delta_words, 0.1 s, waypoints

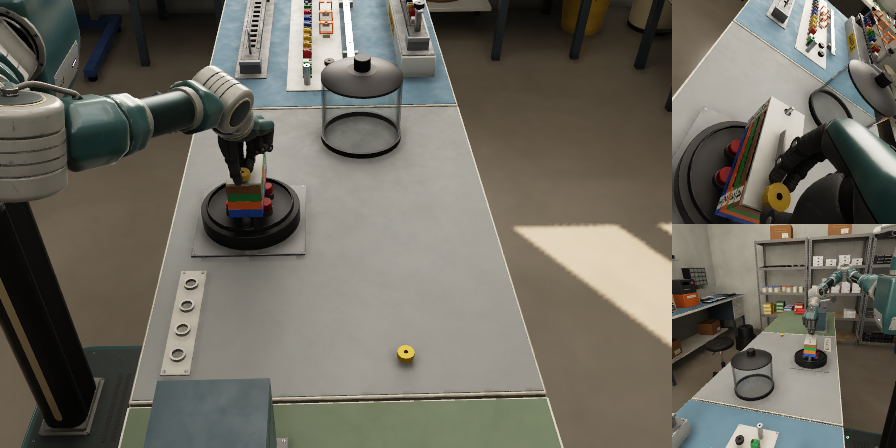R -160 676 939, 0 100 0, 15 0 99, 21, tips 16 27 125, 23 62 125, 6 63 126, -10 43 56, -22 42 51. Base. Camera 832, 0 65 76, 100 0 0

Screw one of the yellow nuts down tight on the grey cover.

R up 4 ccw 5 open 2t500499500i500501500m500501500r500500500l501499501 B500500500
